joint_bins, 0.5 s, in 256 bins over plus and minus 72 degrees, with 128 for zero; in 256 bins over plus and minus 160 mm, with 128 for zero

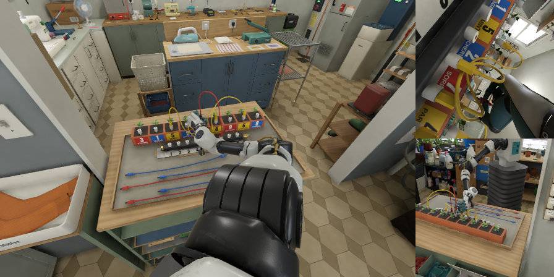R joints -20 55 70 -55 -38 47, 346 -733 131, 1 -98 -20, 100 0 1, 1, tips 15 35 106, 18 57 109, 7 45 63, -10 44 56, -22 42 50. Torso joints 438. Base. Head -66 45. Camera 22 -78 704, 28 -65 -71, -92 -40 0

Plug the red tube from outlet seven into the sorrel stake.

130 127 126 125 129 129 1 128 128 128 128 128 128 128 128 128 128 128 128 128 128 128 128 128 128 128 128 128
